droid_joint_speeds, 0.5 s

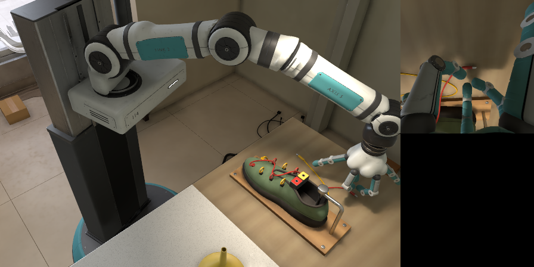R joints -13 67 47 0 65 88, 769 168 39, 0 0 -100, 26 -96 0, 16, tips 0 -16 133, 113 -37 129, 9 12 133, -9 13 133, -113 -37 129. Torso joints 736. Base. Camera 730 -590 825, -39 61 -69, 84 54 0

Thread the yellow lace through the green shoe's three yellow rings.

[-0.07, -0.32, 0.34, 0.00, -0.04, -0.91, 0.90, 0.000, 0.000, 0.000, 0.000, 0.000, 0.000, 0.000, 0.000, 0.000, 0.000, 0.000, 0.000, 0.000, 0.000, 0.000, 0.000, 0.000, 0.000, 0.000]
